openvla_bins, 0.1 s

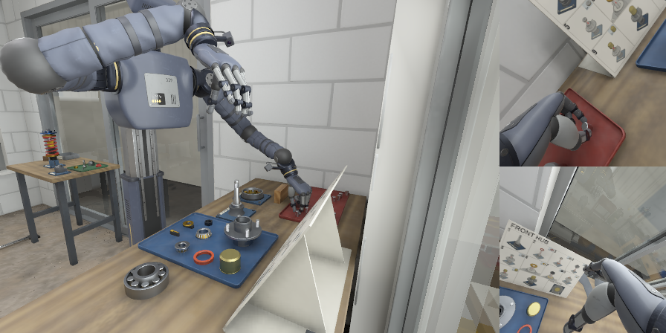R -49 -124 527, -2 97 24, 74 17 -64, 96, tips 15 -12 123, 21 106 124, 4 106 125, -13 107 122, -28 104 102. L 188 172 953, -2 97 24, -64 -20 75, 4, tips 15 -33 124, 16 -59 126, 6 -44 69, -10 -41 61, -21 -40 55. Base. Camera 426, 2 -97 -24

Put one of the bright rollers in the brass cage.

128 128 128 128 128 128 255 128 128 128 128 128 128 128 128 128 128 128 128 128 128 128 128 123 127 128 128 128 2 128 128 128 128 128 128 128 128 127 127 128 127 128 127 127 128 128 128
